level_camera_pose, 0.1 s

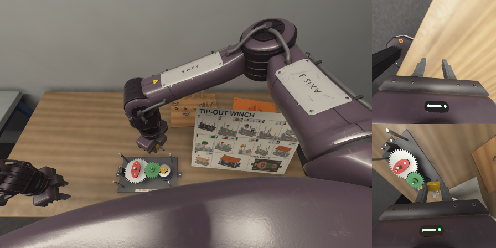R -109 589 242, 0 100 0, 50 0 86, 31. L -448 653 90, 0 100 0, -48 0 88, 41. Base. Head -10 60. Camera 1613, 0 87 50, 100 0 0
R473647310500600500550500586031 L388663272500600500452500588041 B500500500 E500500

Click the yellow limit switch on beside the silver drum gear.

R473647310500600500550500586000 B500488568
